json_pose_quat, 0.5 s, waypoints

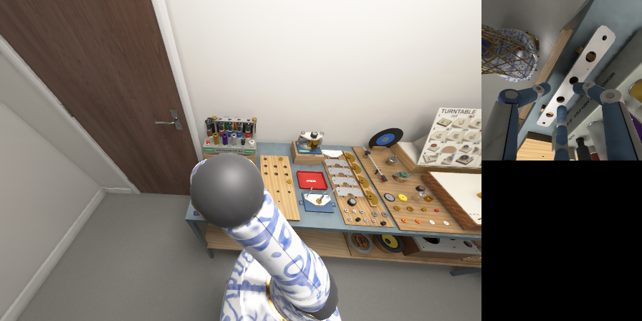R 328 259 912, 11 0 -99, 99 0 11, 42, tips 0 -29 146, 25 14 146, -25 15 146. Base. Head 3 48. Camera 18 155 1613, 67 4 -74, 5 -100 0
{"arm": {"position": [0.328, 0.259, 0.912], "rotation": [0.039, 0.708, 0.704, 0.037], "gripper": 0.042, "thumb": [0.000, -0.029, 0.146], "index": [0.025, 0.014, 0.146], "middle": [-0.025, 0.015, 0.146]}, "base": [0.000, 0.000, 0.000], "head": [0.055, 0.837]}

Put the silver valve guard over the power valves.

{"arm": {"position": [0.329, 0.257, 0.878], "rotation": [0.040, 0.710, 0.702, 0.037], "gripper": 0.041, "thumb": [0.000, -0.028, 0.146]}}
